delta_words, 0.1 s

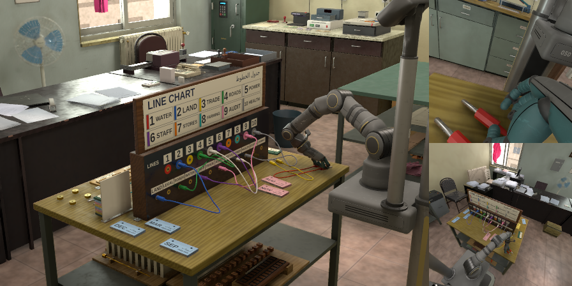R 468 929 2382, 38 88 29, 60 0 -80, 15, tips 14 21 90, 14 59 91, 6 37 62. Base. Camera 942, 0 32 95, 100 1 0

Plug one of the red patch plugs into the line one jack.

R right 7 down 10 open 1t500500500i500500500m500500500 B500500500
